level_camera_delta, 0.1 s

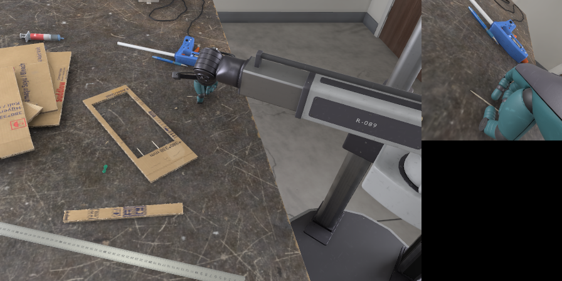R 17 721 920, 0 100 0, 0 0 100, 0, tips 18 34 104, 18 62 104, 7 36 87, -8 31 78, -18 32 70. Camera 717, 5 70 71, 100 -7 0

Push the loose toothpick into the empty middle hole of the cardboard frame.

R500500500500500500501t500505500i501497499m500500500r500500499l500500500
